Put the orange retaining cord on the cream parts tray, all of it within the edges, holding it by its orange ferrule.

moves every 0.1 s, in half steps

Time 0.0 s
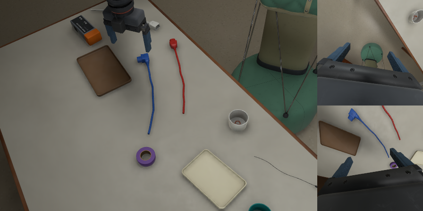C552 R459667437500600500590500457110e433630560 L605658402500600500409500543110e730622398

R502496501 L502498501
R515500494500512500500
R533508485498530501491
R554516471496542501500
R567520464496546499488
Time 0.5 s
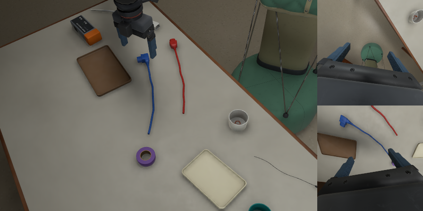C552 R467670433500600498578499438092e434630556 L605658402500600500409500542110e730622398

R579524456496548499500e510494435
R585526455496546499488e513490430
R589528454496546499500
R589528452498548499489
R589530452498548499500
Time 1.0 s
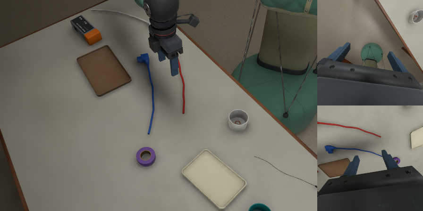C552 R489678420499600496544497410066e437628540 L605658402500600500409500542110e730622398

R589528452496546499488e523500415
R587528454496546499500e527494416
R585528455496546499488
R585528455496546499500
R587528454496546499489
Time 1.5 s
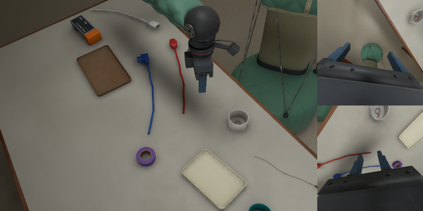C552 R512687407497600493503494400033e444627519 L606658402500600500409500542110e730622398

R583528455496546499500
R585530455496548499488e543506412
R580534458496546499500e546506415
R571542463496546499493e544516422
R554548471496546499500e537520436
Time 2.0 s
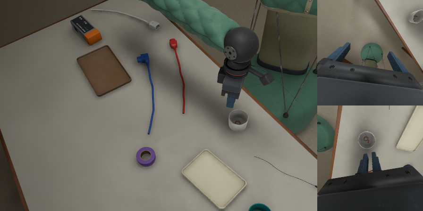C552 R533697396495600492461491409012e455628499 L606658402500600500409500543110e730622398

R539552482496546499500e530524449
R520546491496540499500
R509538496496534499500
R502524499498522499500
R501514502
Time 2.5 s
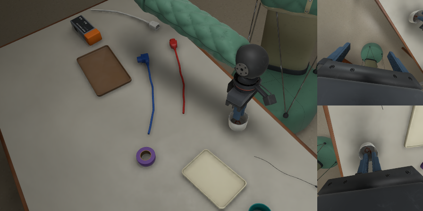C552 R537708393493599492435489424012e459632492 L606658402500600500409500542110e730622398

hold
hold
hold
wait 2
R497496505
hold
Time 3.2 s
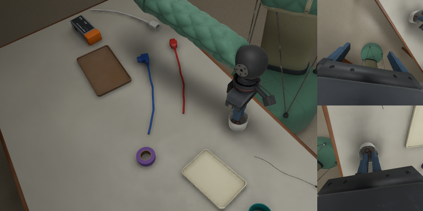C552 R537708394493599492436489424012e458632492 L606658402500600500409500542110e730622398

R499496504
hold
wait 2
R499500502
R498504501
R496506501
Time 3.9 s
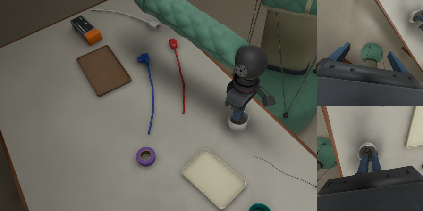C552 R537709394493599492436489424012e458633492 L606658402500600500409500542110e730622398

R496508501
R499508502
R501508502
R501506502
R499508502
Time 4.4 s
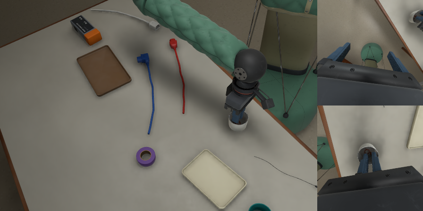C552 R537712393493599492436489424012e458634492 L606658402500600500409500542110e730622398

R499508502
R499508502
R501506502
R501506504
R499508504
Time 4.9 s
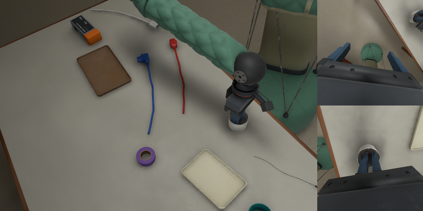C552 R537714393493599492436489424012e458636491 L606658402500600500409500543110e730622398

R499508502
R499508502
R499506502
R499508502
R501506502
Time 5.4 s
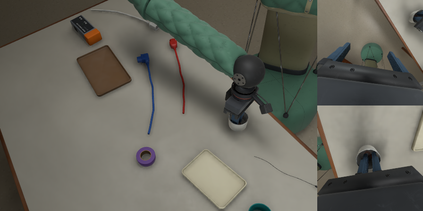C552 R536717393493599492436489424012e458637491 L606658402500600500409500542110e730622398

R501506502
R501504502
R499504502
R499502502
R499502502
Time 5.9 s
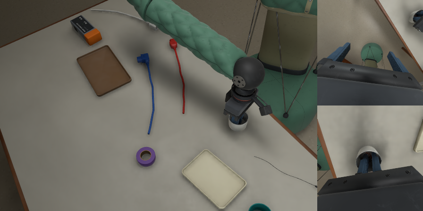C552 R537719393493599492436489424012e458638491 L606658402500600500409500542110e730622398

R501504502
R499496502
R499496502
hold
hold
hold
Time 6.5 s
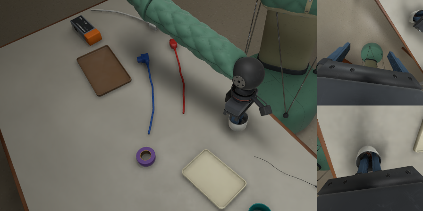C552 R536719393493599492436489424012e458638491 L606658402500600500409500543110e730622398

hold
R503500505509500494500
R504500507517500485500
R503500505513500488500
R499500504505500495488
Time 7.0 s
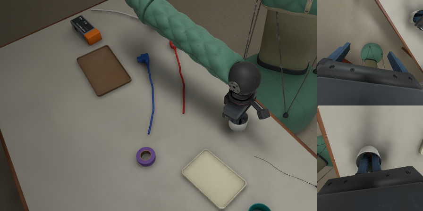C552 R537719394500600500435500424012e458641490 L606658402500600500409500542110e730622398

hold
hold
hold
hold
hold
R499486502
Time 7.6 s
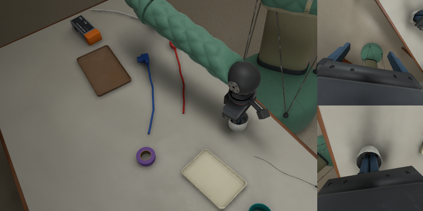C552 R537719394500600500435500424004e458641491 L606658402500600500409500542110e730622398

R499470502
R501446502
R501424502
R501404502501502502500e509458496
R499396502501506502500e510452497
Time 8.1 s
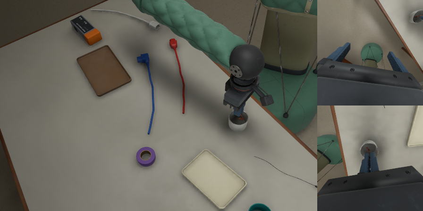C552 R537701394500600500435500424004e458633492 L606658402500600500409500542110e730622398

R501390502500508500500e508454500
R498388501499508498500e510456499
R495392489500508500500
R489398474500508500500
R479424445500508500500
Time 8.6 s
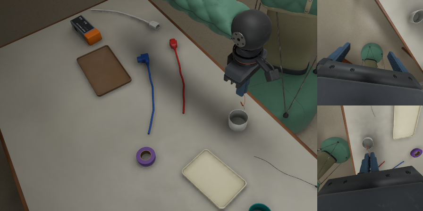C552 R536674390500600500429500430004e461620493 L606658402500600500409500542110e730622398

R469454421500508500500
R465484408500508500500
R464504402498508501500e550512437
R461512401499510502500
R462510404499510502500
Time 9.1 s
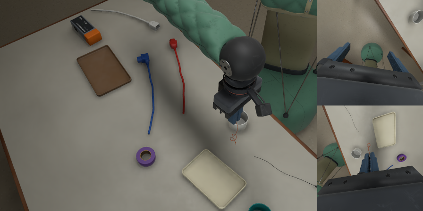C552 R527672364500600501424501436004e471619480 L606658402500600500409500543110e730622398

R466510410498508501500
R468510417498508501500
R471508431498508501500
R477506444498508501500
R484506463497506503500
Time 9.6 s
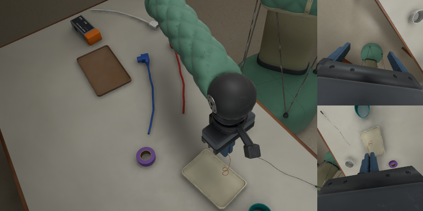C552 R520674344501600501419501441004e484623468 L606658402500600500409500542110e730622398

R489504474499504502500
R493500487498502501500
hold
hold
hold
